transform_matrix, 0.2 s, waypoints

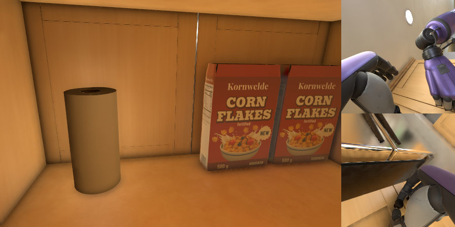R 879 105 59, 100 -1 0, 1 82 -57, 8, tips 29 58 194, 31 107 195, 11 79 110, -17 75 98, -39 74 89. L 659 270 188, 91 -42 -2, 29 66 -69, 163, tips 25 10 218, 37 -180 219, 7 -178 219, -22 -182 213, -48 -176 182. Camera 1490 -53 310, -94 19 -27, 19 98 2
right matrix: -0.005 0.008 1.000 0.879 -0.571 0.821 -0.009 0.105 -0.821 -0.571 0.000 0.059; gripper: 0.008; thumb: 0.029 0.058 0.194; index: 0.031 0.107 0.195; middle: 0.011 0.079 0.110; ring: -0.017 0.075 0.098; little: -0.039 0.074 0.089
left matrix: -0.303 0.289 0.908 0.659 -0.623 0.662 -0.418 0.270 -0.722 -0.692 -0.021 0.188; gripper: 0.163; thumb: 0.025 0.010 0.218; index: 0.037 -0.180 0.219; middle: 0.007 -0.178 0.219; ring: -0.022 -0.182 0.213; little: -0.048 -0.176 0.182

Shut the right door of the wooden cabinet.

right matrix: 0.000 0.002 1.000 0.875 -0.573 0.819 -0.002 0.104 -0.819 -0.573 0.001 0.058; gripper: 0.028; thumb: 0.028 0.042 0.199; index: 0.026 0.127 0.208; middle: 0.011 0.077 0.122; ring: -0.017 0.069 0.104; little: -0.037 0.069 0.094
left matrix: -0.303 0.288 0.908 0.660 -0.622 0.662 -0.417 0.269 -0.722 -0.692 -0.021 0.188; index: 0.037 -0.181 0.219; ring: -0.022 -0.181 0.213; little: -0.047 -0.176 0.182
